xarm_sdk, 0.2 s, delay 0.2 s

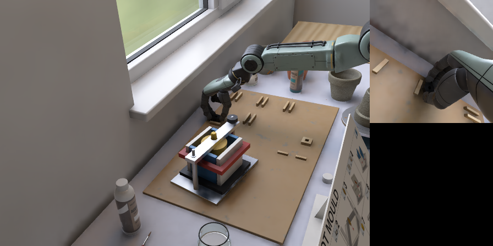R 716 -10 782, 2 -1 -100, 99 -16 2, 23, tips 20 35 148, 31 78 150, 8 76 150, -14 49 78. Camera 320 1020 1478, 38 -75 -55, -91 -41 -7
arm.set_servo_cartesian([716.4, -9.6, 782.0, 178.9, 0.2, 81.0])
arm.set_gripper_position(169)
arm.move_thumb(19.7, 34.8, 148.2)
arm.move_index(30.6, 77.8, 150.0)
arm.move_middle(7.8, 75.7, 149.6)
arm.move_ring(-13.6, 48.8, 78.1)

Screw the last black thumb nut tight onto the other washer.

arm.set_servo_cartesian([716.3, -8.9, 792.7, 178.9, 0.2, 82.7])
arm.set_gripper_position(53)
arm.move_thumb(20.6, 46.4, 145.4)
arm.move_index(29.7, 72.4, 148.4)
arm.move_middle(7.8, 68.8, 147.0)
arm.move_ring(-13.6, 48.8, 73.7)
